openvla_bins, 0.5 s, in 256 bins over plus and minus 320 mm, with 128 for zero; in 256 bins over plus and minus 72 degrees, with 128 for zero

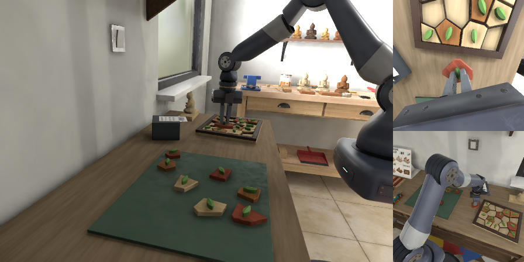R 111 -42 975, -5 95 30, 99 2 11, 12. Base. Camera 344, 5 -95 -30

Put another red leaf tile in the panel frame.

136 118 173 125 191 148 0 128 128 128
